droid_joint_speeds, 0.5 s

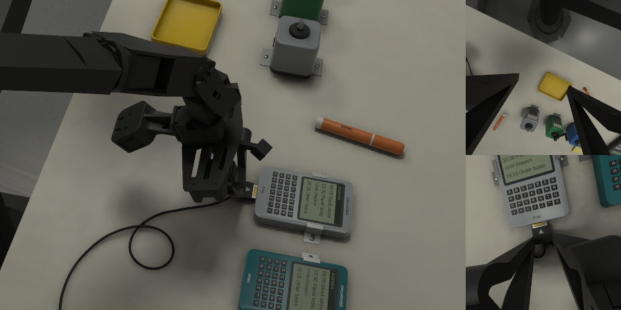R joints 40 40 83 -19 45 -123, 504 -163 799, 33 -2 -94, -9 -100 -1, 23. L joints 55 30 62 2 87 57, 344 56 973, -3 -2 -100, -4 100 -2, 66. Camera 458 -576 1448, 5 57 -82, 99 4 9

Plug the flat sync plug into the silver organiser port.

[-0.01, 0.00, 0.00, 0.00, -0.02, 0.01, 0.81, 0.00, 0.00, 0.00, 0.00, 0.00, 0.00, 0.00]
